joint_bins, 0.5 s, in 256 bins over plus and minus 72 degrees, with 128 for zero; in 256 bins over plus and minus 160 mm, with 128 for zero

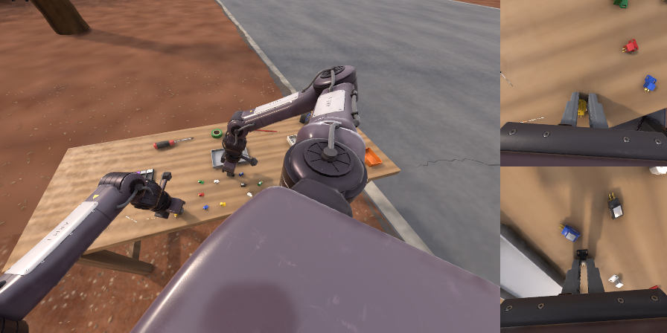R joints 88 87 -118 109 -49 -11 93, 396 -409 817, 20 5 -98, -26 96 -1, 10. L joints 74 -8 -98 61 -65 -10 -94, 472 -156 817, 7 -19 -98, -94 -34 0, 14. Torso joints 743. Camera 93 -68 1446, 30 -53 -79, -87 -50 0

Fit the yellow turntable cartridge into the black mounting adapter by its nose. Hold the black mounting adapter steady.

132 130 133 134 119 128 129 0 133 131 133 135 122 129 133 0 128
